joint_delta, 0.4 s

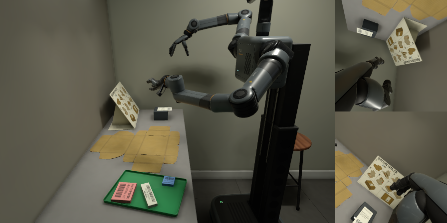R joints 48 144 -58 115 -44 44 166, 429 -429 1320, 0 0 -100, 100 0 0, 96, tips 17 -13 122, 29 106 123, 6 107 125, -18 107 121. L joints 41 43 -56 98 -19 1 -61, 655 -39 1236, 80 -45 40, 12 77 62, 59, tips 25 -72 103, 33 -142 96, 6 -152 101, -22 -144 97. Torso joints 817. Base. Camera 594 1114 1462, -4 -94 -35, -100 5 -2

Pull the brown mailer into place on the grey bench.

R499499500499500500500500 L356428578529731191683501t500500500i500500500m500500500r500501501
